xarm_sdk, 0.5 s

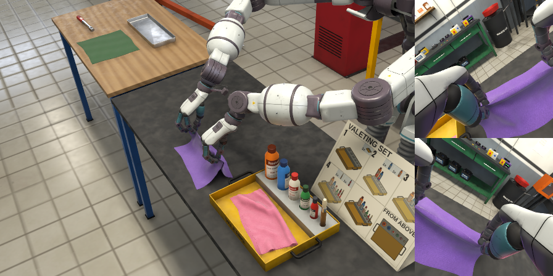R 789 -369 94, 0 0 -100, 99 -17 0, 4, tips 17 57 152, 30 69 155, 6 94 154. L 820 -168 94, -1 0 -100, -99 17 1, 0, tips 22 -51 151, 29 -70 154, 6 -67 153. Base. Camera 1509 1013 1288, -38 -68 -63, -83 55 -9
right.set_servo_cartesian([789.4, -369.1, 94.1, 180.0, -0.3, 80.4])
right.set_gripper_position(29)
right.move_thumb(17.4, 57.0, 152.0)
right.move_index(29.8, 69.4, 154.9)
right.move_middle(5.7, 93.5, 153.5)
left.set_servo_cartesian([820.4, -168.3, 94.0, 179.7, -0.2, -99.7])
left.set_gripper_position(0)
left.move_thumb(21.9, -51.1, 151.4)
left.move_index(29.3, -69.8, 154.1)
left.move_middle(5.7, -67.1, 153.2)
base.move(0.0, 0.0, 0.0)

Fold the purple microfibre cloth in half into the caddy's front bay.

right.set_servo_cartesian([789.1, -348.0, 178.5, 179.8, -0.3, 80.9])
right.set_gripper_position(0)
right.move_thumb(22.6, 66.2, 148.8)
right.move_index(29.2, 59.1, 151.1)
right.move_middle(5.7, 93.9, 153.6)
left.set_servo_cartesian([820.0, -145.4, 177.8, 179.7, -0.2, -99.7])
left.move_thumb(22.9, -59.1, 149.4)
left.move_index(29.3, -61.9, 151.2)
left.move_middle(5.7, -66.1, 152.2)
